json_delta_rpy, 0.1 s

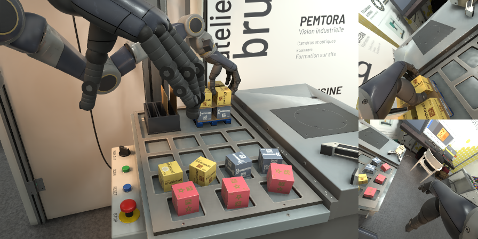R 398 -24 1040, 0 0 -100, 100 0 0, 96, tips 15 -12 123, 21 106 124, 4 106 125, -13 107 122, -28 104 102. L 562 568 828, -3 0 -100, -98 -22 3, 47, tips 15 -15 125, 21 -77 126, 4 -76 126, -12 -76 122, -28 -72 109. Base. Camera 458 -308 1157, -5 89 -44, 100 4 -2

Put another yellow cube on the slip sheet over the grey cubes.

{"left": {"position": {"x": 0.6, "y": -0.5, "z": 2.0}, "grip": 0.57, "thumb": {"thumb_x": 0.9, "thumb_y": 1.3, "thumb_z": 0.0}, "index": {"index_x": 0.0, "index_y": -1.0, "index_z": -0.3}, "middle": {"middle_x": 0.0, "middle_y": -2.2, "middle_z": 0.0}, "ring": {"ring_x": 0.0, "ring_y": -3.2, "ring_z": 0.3}, "little": {"little_x": 0.0, "little_y": -5.3, "little_z": 0.0}}}
